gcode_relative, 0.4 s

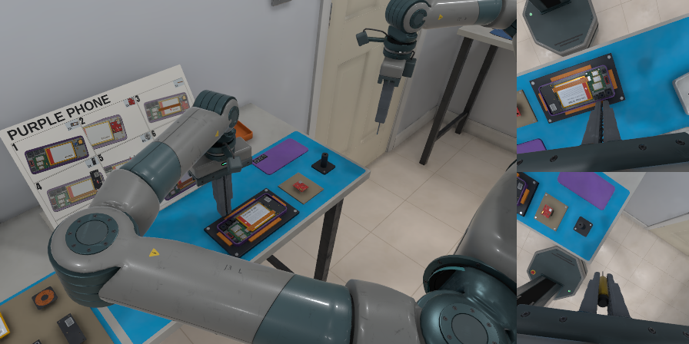R 463 -287 999, 0 0 -100, 37 -93 0, 14. L 574 159 898, 0 -1 -100, 19 98 -1, 3. Base. Camera 83 537 1545, 53 -53 -66, -70 -71 0

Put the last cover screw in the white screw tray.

T1 G91 G1 X0.0 Y0.3 Z0.1 A0.0 B0.0 C0.0 S0.1
T2 G91 G1 X14.5 Y91.8 Z-0.4 A0.1 B-0.2 C-36.5 S4.4
